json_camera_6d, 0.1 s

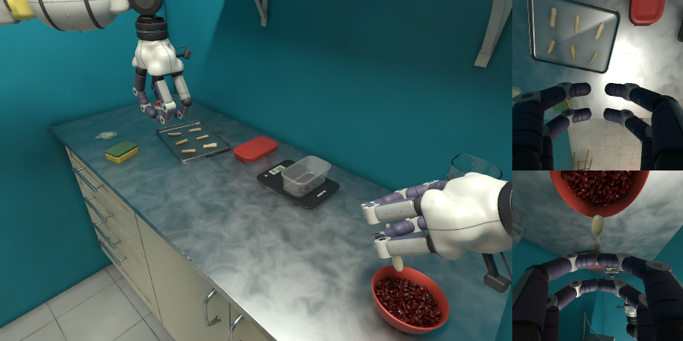R 254 95 615, -36 18 91, -88 25 -40, 0, tips 29 -14 210, 29 12 210, -29 11 210, -29 -11 210. L -286 -165 969, -2 83 55, 70 41 -58, 25, tips 29 26 211, 29 -25 210, -29 -25 210, -29 25 210. Camera 577, 3 -83 -55
{"right": {"position": [0.254, 0.095, 0.615], "rotation": [0.298, 0.952, -0.067, -0.883, 0.248, -0.398], "gripper": 0.000, "thumb": [0.029, -0.014, 0.210], "index": [0.029, 0.012, 0.210], "middle": [-0.029, 0.011, 0.210], "ring": [-0.029, -0.011, 0.210]}, "left": {"position": [-0.286, -0.165, 0.969], "rotation": [0.711, -0.376, 0.594, 0.703, 0.408, -0.583], "gripper": 0.025, "thumb": [0.029, 0.026, 0.211], "index": [0.029, -0.025, 0.210], "middle": [-0.029, -0.025, 0.210], "ring": [-0.029, 0.025, 0.210]}}

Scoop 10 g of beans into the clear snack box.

{"right": {"position": [0.264, 0.128, 0.607], "rotation": [0.301, 0.950, -0.083, -0.879, 0.243, -0.411], "gripper": 0.000, "thumb": [0.029, -0.012, 0.209], "index": [0.029, 0.009, 0.209], "middle": [-0.029, 0.007, 0.208], "ring": [-0.029, -0.007, 0.208]}, "left": {"position": [-0.286, -0.165, 0.969], "rotation": [0.710, -0.374, 0.596, 0.703, 0.410, -0.581], "gripper": 0.025, "thumb": [0.029, 0.025, 0.211], "index": [0.029, -0.025, 0.210], "middle": [-0.029, -0.026, 0.210], "ring": [-0.029, 0.026, 0.210]}}
